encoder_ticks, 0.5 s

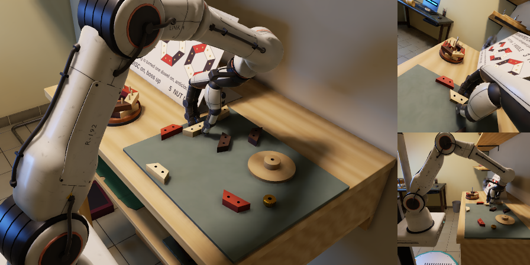R joints -11 27 92 19 80 -117, 562 244 33, -17 0 -99, 1 100 0, 24, tips 21 44 176, 34 89 178, 9 89 178, -14 57 94, -30 56 84. Torso joints 428. Base. Camera -11 -499 661, 50 65 -57, 80 -60 2
1924,2359,3095,2263,2960,719,24,21,44,176,34,89,178,9,89,178,-14,57,94,-30,56,84,428,0,0,2048

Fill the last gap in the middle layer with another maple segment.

1884,2325,3050,2210,3047,730,7,23,58,172,32,82,176,9,81,175,-14,57,85,-29,57,77,428,0,0,2048
